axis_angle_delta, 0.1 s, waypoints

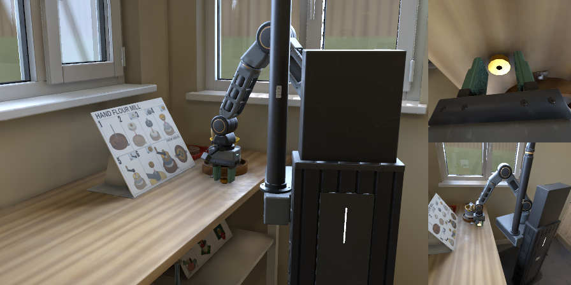R 223 338 801, 0 0 -100, 35 94 0, 42. Base. Camera -1286 192 1274, 97 12 -22, 12 -99 0

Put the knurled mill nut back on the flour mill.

position: 0.0 0.0 -0.5; rotation: 0.83 -0.54 0.09 0.1
base: 0.0 0.0 0.1
